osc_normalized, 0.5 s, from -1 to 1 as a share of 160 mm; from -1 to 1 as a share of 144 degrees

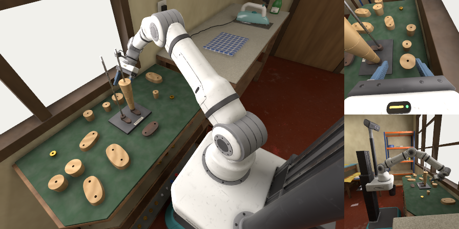R 695 -91 879, -2 71 -71, 100 3 0, 77. Base. Camera 48 319 1443, 40 -53 -75, -81 -58 -2

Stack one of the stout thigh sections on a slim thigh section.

[0.091, 0.031, -0.100, 0.002, 0.000, -0.008, -0.39, 0.000, 0.000, 0.000]
